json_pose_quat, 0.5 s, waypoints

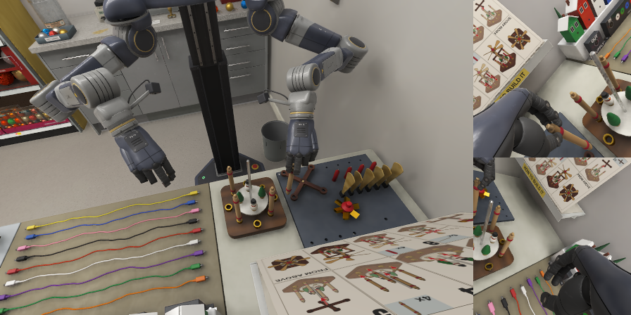R 512 -171 268, 0 0 -100, 86 51 0, 17, tips 15 31 124, 24 63 126, 6 63 125, -10 40 66, -21 39 60. L 516 168 191, 12 -1 -99, -93 34 -12, 5, tips 15 -35 124, 24 -55 125, 6 -56 126, -10 -43 56, -22 -41 51. Base. Camera 883 -16 708, -65 5 -76, 19 98 -9
{"right": {"position": [0.512, -0.171, 0.268], "rotation": [0.001, -0.496, -0.868, -0.001], "gripper": 0.017, "thumb": [0.015, 0.031, 0.124], "index": [0.024, 0.063, 0.126], "middle": [0.006, 0.063, 0.125], "ring": [-0.010, 0.040, 0.066], "little": [-0.021, 0.039, 0.060]}, "left": {"position": [0.516, 0.168, 0.191], "rotation": [0.046, -0.573, 0.817, -0.038], "gripper": 0.005, "thumb": [0.015, -0.035, 0.124], "index": [0.024, -0.055, 0.125], "middle": [0.006, -0.056, 0.126], "ring": [-0.010, -0.043, 0.056], "little": [-0.022, -0.041, 0.051]}, "base": [0.000, 0.000, 0.000]}

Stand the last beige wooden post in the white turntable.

{"right": {"gripper": 0.016, "index": [0.024, 0.063, 0.125]}, "left": {"position": [0.451, 0.097, 0.187], "rotation": [0.048, -0.574, 0.817, -0.037], "gripper": 0.000, "thumb": [0.016, -0.051, 0.118], "index": [0.022, -0.048, 0.123], "middle": [0.005, -0.045, 0.120], "little": [-0.021, -0.041, 0.051]}}
